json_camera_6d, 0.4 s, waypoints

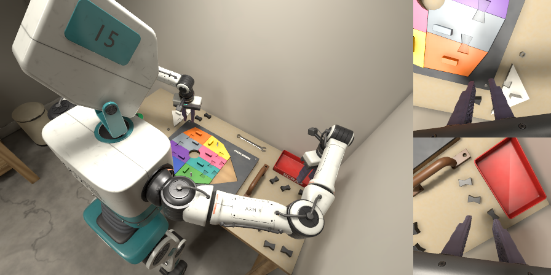R 399 163 862, -5 64 76, 97 -15 19, 44. L -92 -98 1123, -2 49 87, -98 -17 8, 28. Base. Camera 882, 5 -64 -76
{"right": {"position": [0.399, 0.163, 0.862], "rotation": [-0.231, -0.751, 0.618, 0.972, -0.145, 0.187], "gripper": 0.044}, "left": {"position": [-0.092, -0.098, 1.123], "rotation": [-0.184, 0.858, -0.480, -0.983, -0.168, 0.076], "gripper": 0.028}, "base": [0.000, 0.000, 0.000]}

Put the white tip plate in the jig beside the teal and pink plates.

{"right": {"position": [0.399, 0.164, 0.862], "rotation": [-0.231, -0.751, 0.619, 0.972, -0.145, 0.187], "gripper": 0.044}, "left": {"position": [-0.139, -0.158, 1.173], "rotation": [0.566, 0.783, -0.257, -0.794, 0.436, -0.424], "gripper": 0.028}, "base": [0.000, 0.000, 0.000]}
